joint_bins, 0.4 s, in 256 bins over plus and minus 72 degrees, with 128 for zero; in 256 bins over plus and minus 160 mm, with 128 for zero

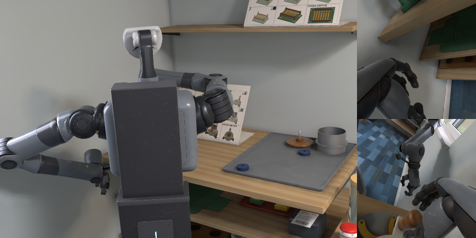R joints 87 28 -69 67 124 -81 -73, 563 69 953, 0 1 -100, -60 80 0, 49, tips 16 14 123, 27 79 124, 6 79 124, -13 40 67. L joints -6 75 -48 131 -2 -54 85, 401 258 722, 0 0 -100, -100 -9 0, 16, tips 18 -24 107, 26 -69 109, 6 -44 75, -13 -40 67. Torso joints 598. Base. Camera -1278 -102 1530, 96 1 -29, -1 -100 -7

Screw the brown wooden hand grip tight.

138 94 133 75 118 84 67 131 128 128 128 128 128 128 128 128 128 128 128 128 128 127 127 127 128 128 128 43 128 128 128 128 128 128 128 128 128 128 128 128 130 128 128 128
